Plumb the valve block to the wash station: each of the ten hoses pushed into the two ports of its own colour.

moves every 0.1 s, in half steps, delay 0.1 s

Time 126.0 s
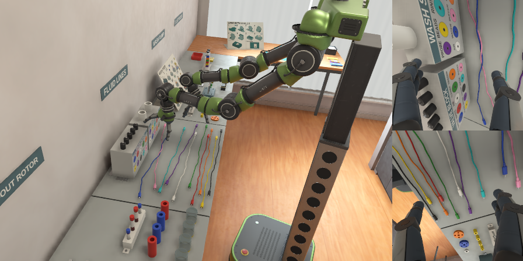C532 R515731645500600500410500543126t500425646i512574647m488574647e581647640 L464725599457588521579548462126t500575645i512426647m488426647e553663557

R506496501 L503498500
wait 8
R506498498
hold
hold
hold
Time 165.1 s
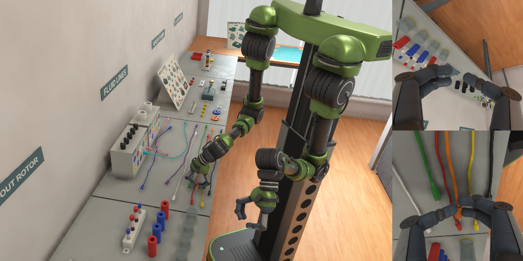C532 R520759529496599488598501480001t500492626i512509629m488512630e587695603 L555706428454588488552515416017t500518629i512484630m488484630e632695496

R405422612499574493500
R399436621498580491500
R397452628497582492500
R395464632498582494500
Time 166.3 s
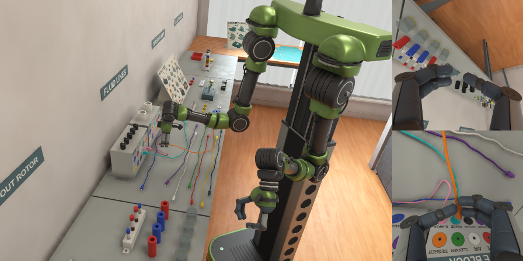C532 R472740586491599486509487401001t500492626i512509629m488512630e564696586 L555706429454588488552515416017t500518629i512484630m488484630e632695496

R459498525
hold
R494498505
hold
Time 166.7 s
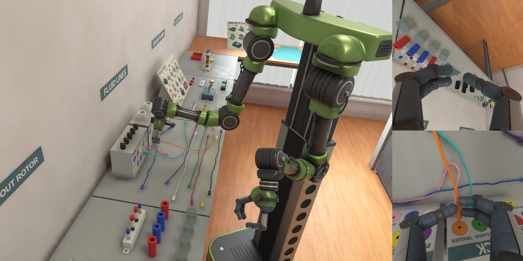C532 R464740592489598486490485402001t500492626i512509629m488512630e554694587 L555706429454588488552515416017t500518629i512484630m488484630e632695496

hold
hold
hold
hold
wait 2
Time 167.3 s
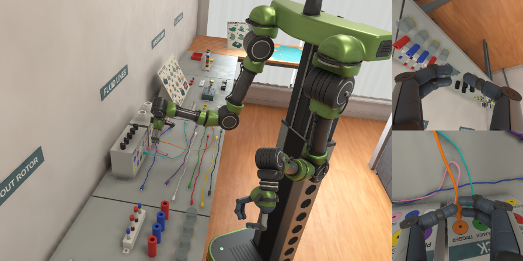C532 R464740592489598487489486402001t500492626i512509629m488512630e554694587 L555706429454588488552515416017t500518629i512484630m488484630e632695496

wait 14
R490498500
R479498499
R470498501
R471500502
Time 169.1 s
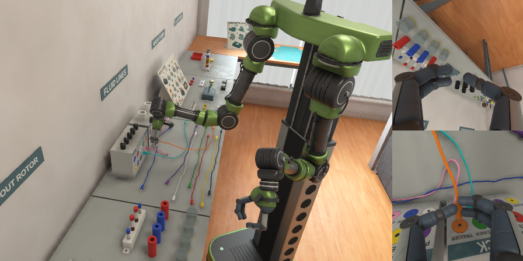C532 R462740592489598487490486402001t500492626i512509629m488512630e552694586 L555706429454588488552515416017t500518629i512484630m488484630e632695496

R474500506
R475498504502502499500
R474498506500502497500
R471496505499502496500
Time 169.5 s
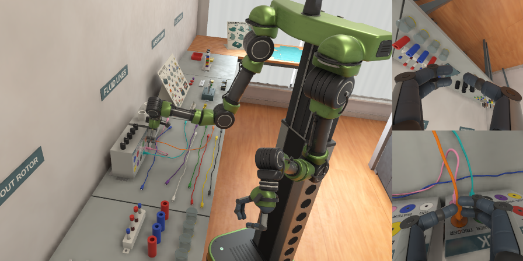C532 R458740592489599487489486402001t500492626i512509629m488512630e548692586 L555706429454588488552515416017t500518629i512484630m488484630e632695496

R464494506499502496500
R459494507
hold
hold
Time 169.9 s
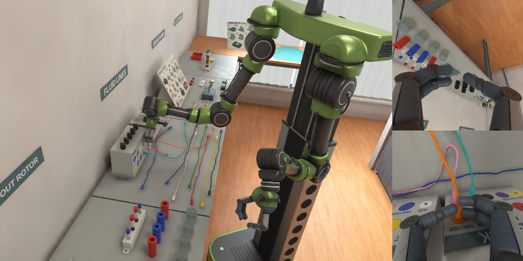C532 R455740593493599487488486402001t500492626i512509629m488512631e543691586 L556706428454588488552515416017t500518629i512484630m488484630e632695496

R482498504
R494498502499500506500
R501498502501498507500
R507498499
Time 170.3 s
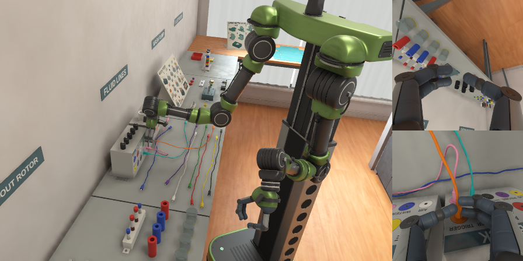C532 R455740593492599487488486402001t500491626i512509629m488512631e543691586 L556706428454588488552515416017t500518629i512484630m488484630e632695496

hold
hold
hold
hold
hold
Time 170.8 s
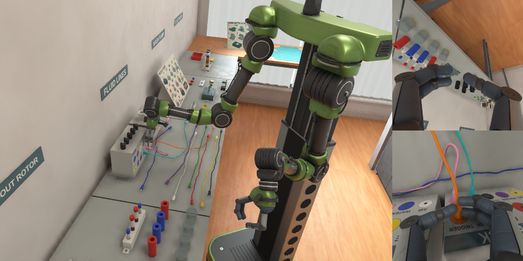C532 R456740593490599487489486402001t500491626i512509629m488512631e545692586 L555706429454588488552515416017t500518629i512484630m488484630e631695496

hold
Rt500516488i500485491m500483489
Rt500507495i500493495m500491494
Rt500496502i500504500m500501499
Rt500491504i500508501m500505500
Rt500490504i500509502m500506500
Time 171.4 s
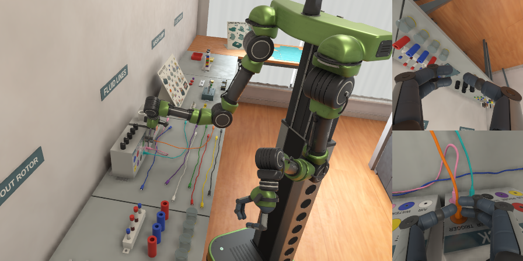C532 R456740593490599487489486402004t500490626i512510629m488513631e545692586 L555706429454588488552515416017t500518629i512484630m488484630e632695496

Rt500492503i500506501m500505500
Rt500497501i500502501m500502500
Rt500501500
R506490501t500501500m500499500
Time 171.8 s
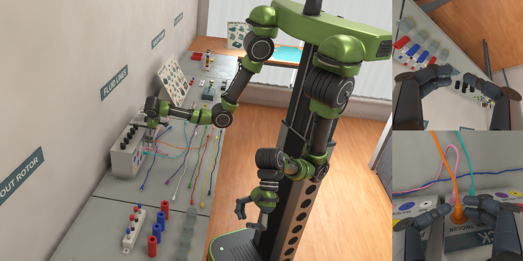C532 R456740593490599487489486402019t500481630i512517631m488517631e546692586 L555706429454588488552515416017t500518629i512484630m488484630e632695496

R512474498500498500500
R527462492501488502500
R549460481504472502500
R574468459504456502500
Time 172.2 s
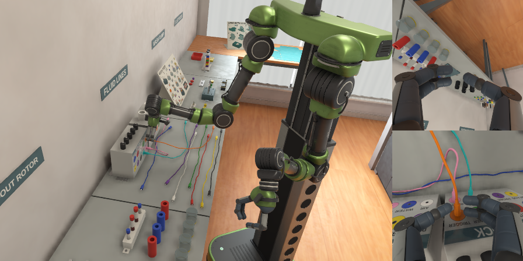C532 R458736592490599487492486401017t500482630i512517631m488517631e547692586 L555706429454588488552515416017t500518629i512484630m488484630e632695496

R599478432506442501500
R616490405507436502500
R625498388507432502500
R629504379505432503500
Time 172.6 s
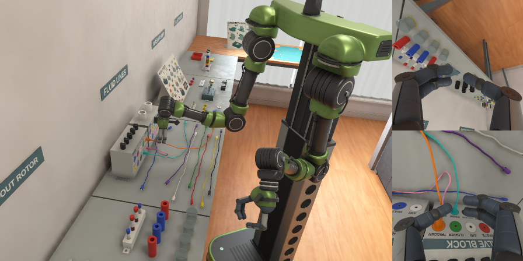C532 R473733581493599488522490403017t500482630i512517631m488517631e561695585 L555706429454588488552515416017t500518629i512484630m488484630e632695496

R631508378505430503500
R631514378504430505500
R632520380504430505500
R633526381502430506500
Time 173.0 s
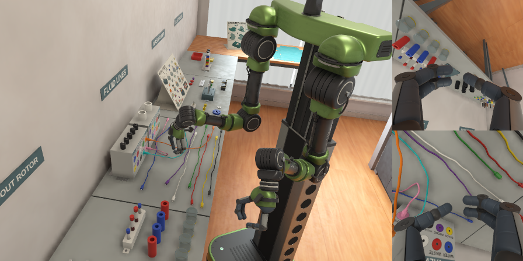C532 R493735562495599490556494417017t500482630i512517631m488517631e579697589 L555706428454588488552515416017t500518629i512484630m488484630e632695496

R633532384501430504500
R631540385501430504500
R631548388501430504500
R625558393499432506500
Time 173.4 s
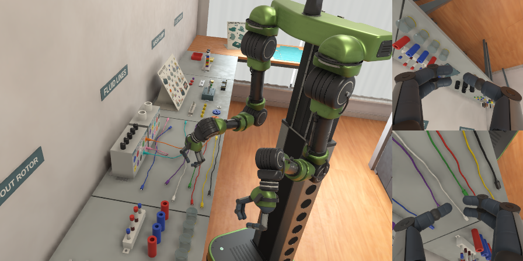C532 R513740544496599490583498444017t500482630i512517631m488517631e589695600 L555706428454588488552515416017t500518629i512484630m488484630e632695496

R618566401499436506500
R600566418498446504500
R577556436497458502500
R550542457498472501500
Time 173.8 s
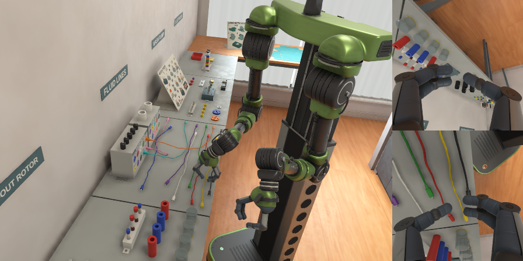C532 R530749529495599490597502474017t500482630i512517631m488517631e586694608 L555706429454588488552515416017t500518629i512484630m488484630e632695496

R530524476
hold
hold
hold
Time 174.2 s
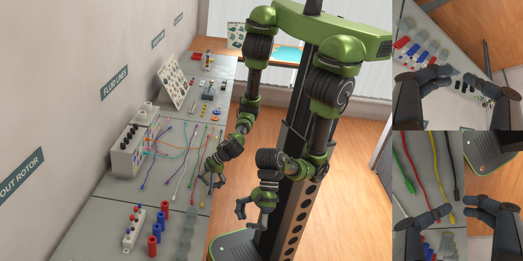C532 R535753525496599489598502483017t500482630i512517631m488517631e583694609 L555706428454588488552515416017t500518629i512484630m488484630e632695496

hold
R500508503502498493500
R499516506503498485500
R499532508506496475500
R497544510508494471500
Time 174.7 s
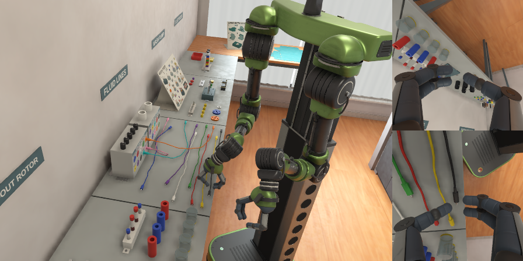C532 R535755525501599490599498484017t500482630i512517631m488517631e584694608 L555706429454588488552515416017t500518629i512484630m488484630e632695496

R497550510507494474500
R496548508506496482500
R489534506
R484520505
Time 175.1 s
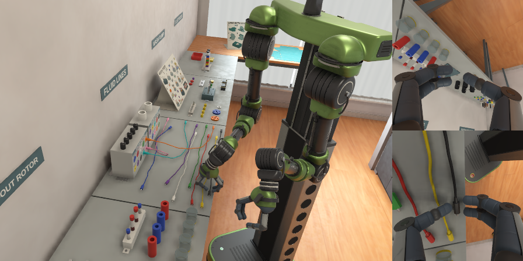C532 R535762526513599494598486486017t500482630i512517631m488517631e584695604 L555706428454588488552515416017t500518629i512484630m488484630e632695496

R484508505
R491502505498500501500
R498502501494500512500
R503504500493500523500
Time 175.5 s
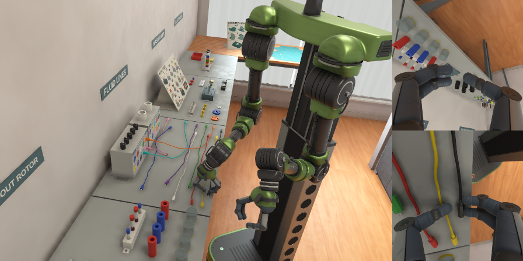C532 R533764527515599494598484486017t500482630i512517631m488517631e584695602 L555706428454588488552515416017t500518629i512484630m488484630e632695496

R506506501491500530500
R506506501490500529500
R506506501492500522500
R503504500
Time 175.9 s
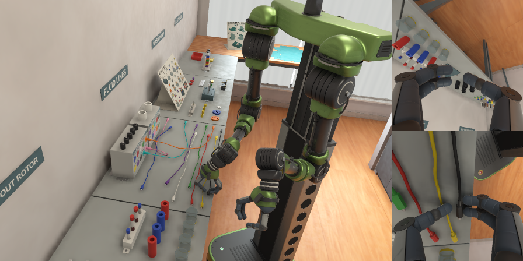C532 R533765527502599490599497487017t500482630i512517631m488517630e585694607 L555706428454588488552515416017t500518629i512484630m488484630e632695496

hold
Rt500504500i500496500m500496500
Rt500505500i500495500m500495500
Rt500505500i500495500m500495500
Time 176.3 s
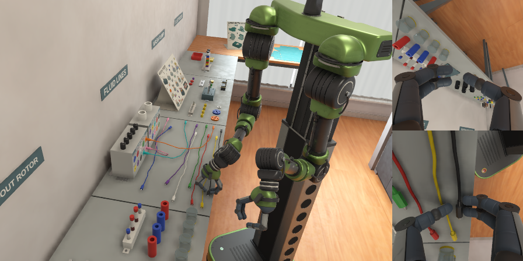C532 R533765526496599488599502487014t500484629i512515630m488515631e585694609 L555706429454588488552515416017t500518629i512484630m488484630e632695496

Rt500505500i500495500m500495500
Rt500499500i500495500m500499500
Rt500504498i500497499m500496498
Rt500514490i500490494m500489493
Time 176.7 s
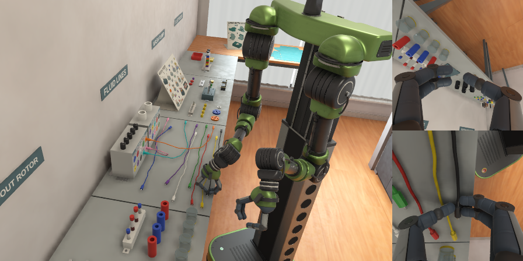C532 R533765526496599488599502487007t500487630i512511631m488512631e585694609 L555706429454588488552515416017t500518629i512484630m488484630e632695496

Rt500522483i500484490m500482489
Rt500523481i500482488m500481488
Rt500520484
Rt500518486
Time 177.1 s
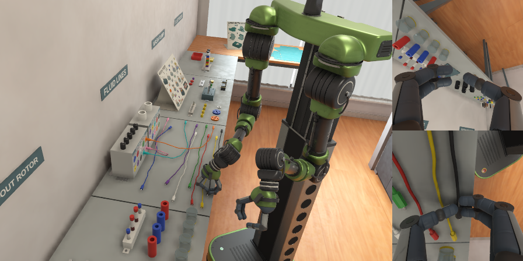C532 R533765526497599488599502487002t500492625i512510630m488512631e585694609 L555706428454588488552515416017t500518629i512484630m488484630e632695496

hold
hold
hold
hold
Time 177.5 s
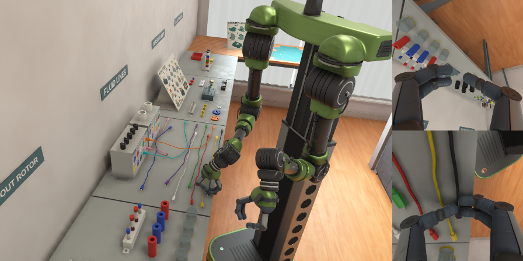C532 R533765526497599488599502487002t500492625i512510630m488512631e585694609 L555706428454588488552515416017t500518629i512484630m488484630e632695496

R497486505500504500500
R486470511500510500500
R463452524500524500500
R436442538500540500500
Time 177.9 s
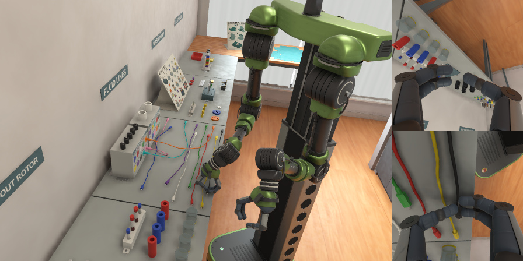C532 R532763527496599488599502484002t500492625i512510630m488512631e585694609 L555706428454588488552515416017t500518629i512484630m488484630e632695496

R407442556502556499500
R387450570502570499500
R375462577502578499500
R368472582502582499500
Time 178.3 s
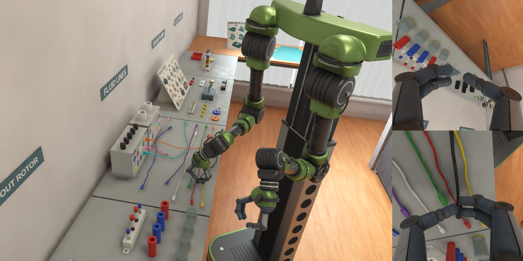C532 R517754536494599490589501455002t500492625i512510630m488512631e587694604 L555706429454588488552515416017t500518629i512484630m488484630e632695496

R366482586502584499500
R365488587502584499500
R365492590502584499500
R365496590502584499500
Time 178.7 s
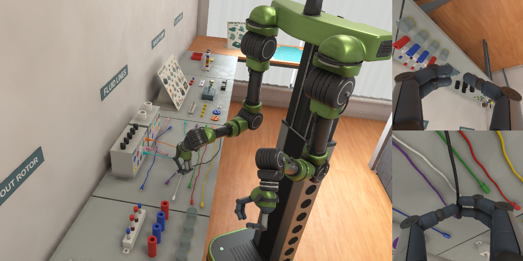C532 R497752549492599493561499421002t500492625i512510630m488512631e582696593 L555706428454588488552515416017t500518629i512484630m488484630e632695496

R367500590502584499500
R372504586503582500500
R382508576503578500500
R392512563502570499500
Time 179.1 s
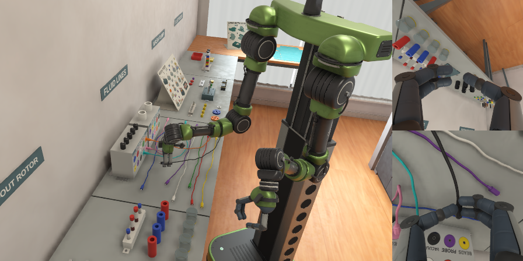C532 R476752562491600497521499402002t500492625i512510630m488512631e566696583 L555706428454588488552515416017t500518629i512484630m488484630e632695496

R411512545502556499500
R431510529502538499500
R458506515500522500500
R481502508
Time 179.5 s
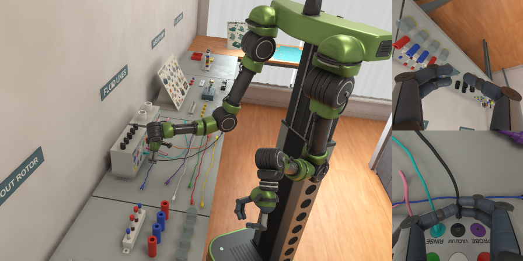C532 R462754569491600500492500400002t500492625i512510630m488512631e548692579 L555706429454588488552515416017t500518629i512484630m488484630e632695496

hold
hold
R501500502501500502500
hold
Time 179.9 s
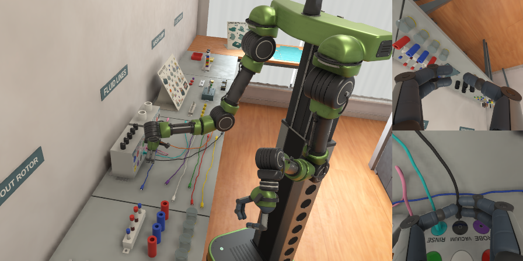C532 R460754570491600500489499401002t500492625i512510630m488512631e545691578 L555706429454588488552515416017t500518629i512484630m488484630e632695496

hold
R488498502
R476498501
R468498502
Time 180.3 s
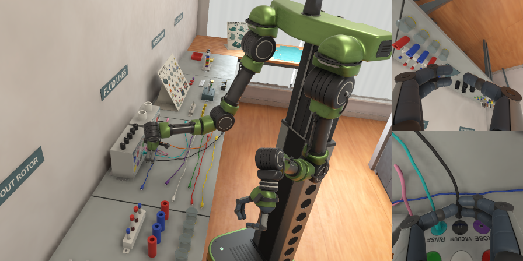C532 R459755570491600501489500401002t500492625i512510630m488512631e545691578 L555706429454588488552515416017t500518629i512484630m488484630e632695496

R468498502
R473498504
R474498506499500498500
R474498506500502497500
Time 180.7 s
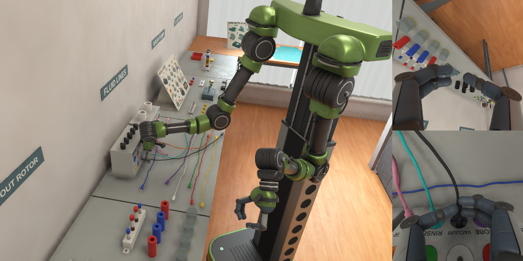C532 R454755570491600501489500401002t500492625i512510630m488512631e540689577 L555706428454588488552515416017t500518629i512484630m488484630e632695496

R469496506499502496500
R464496506499504496500
R459496507499504496500
R464496506
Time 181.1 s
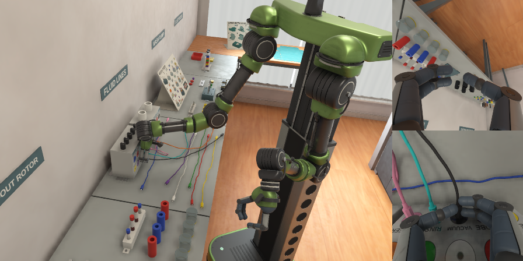C532 R452755571493600501488500401001t500492625i512510630m488512631e535687576 L556706428454588488552515416017t500518629i512484630m488484630e632695496

R471496505
R480496503500500503500
R491498502499498506500
R500498500501498507500
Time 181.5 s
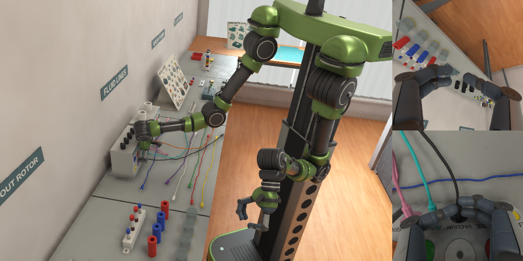C532 R451755571495600501487500401001t500492625i512509629m488512630e533685576 L556706428454588488552516416017t500518629i512484630m488484630e632695496

R507498499499498506500
hold
hold
hold
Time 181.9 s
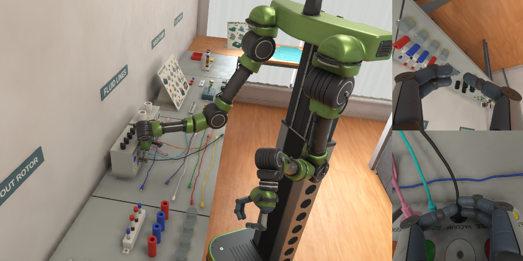C532 R451755571492600501488500401001t500492626i512509629m488511631e536687576 L555706429454588488552515416017t500518629i512484630m488484630e631695496

hold
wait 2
Rt500518486i500484490
Rt500513491i500489493m500486491
Rt500501499i500499498m500497496
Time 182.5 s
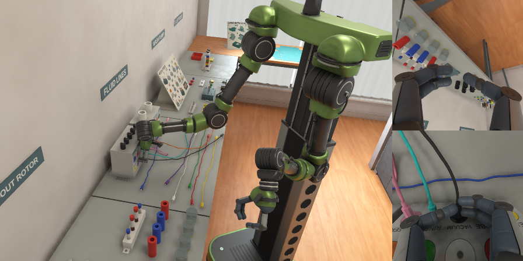C532 R451755571492600501488500401001t500492626i512509629m488511631e536687576 L555706429454588488552515416017t500518629i512484630m488484630e632695496

Rt500492503i500506501m500504499
Rt500490504i500508501m500505500
Rt500490504i500508502m500505501
Rt500495502i500504501
Rt500499500i500501500m500501500
